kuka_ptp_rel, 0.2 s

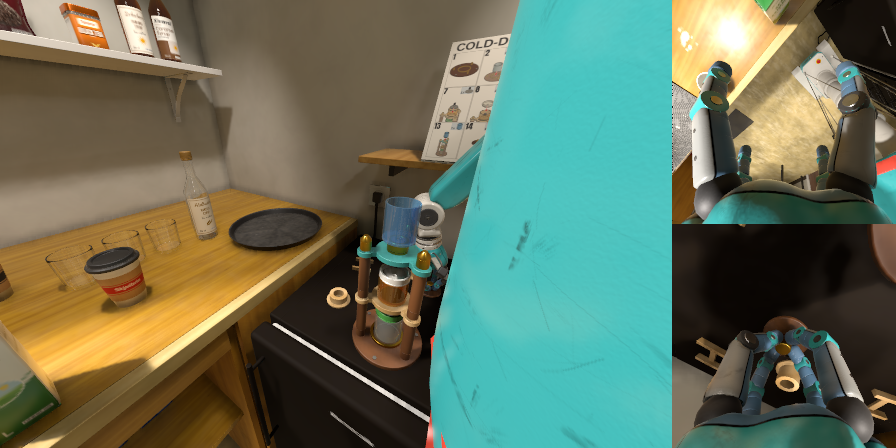R joints 0 87 -55 95 73 -47 32, 163 -609 47, -18 -11 -98, 95 -28 -15, 13, tips 0 -11 123, 11 0 122, 0 15 123, -15 0 123. L joints 91 38 -66 86 -84 99 -23, 477 104 426, 0 0 -100, 0 -100 0, 126, tips 0 73 123, 73 0 123, 0 -73 123, -73 0 123. Torso joints 666. Base. Head -58 25. Camera 124 -78 443, 48 -77 -42, -85 -53 0

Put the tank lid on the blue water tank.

R: PTP_REL {A1 4.59, A2 -2.04, A3 1.54, A4 -5.54, A5 4.52, A6 -4.84, A7 -3.40}
R: GRIP(0.0)
R: SET_thumb({thumb_x 0.0, thumb_y 1.2, thumb_z -1.0})
R: SET_middle({middle_x 0.0, middle_y -0.5, middle_z -1.0})
R: SET_ring({ring_x 1.2, ring_y 0.0, ring_z -0.7})
L: PTP_REL {A1 -0.02, A2 0.07, A3 0.02, A4 0.09, A5 0.01, A6 -0.01, A7 0.01}
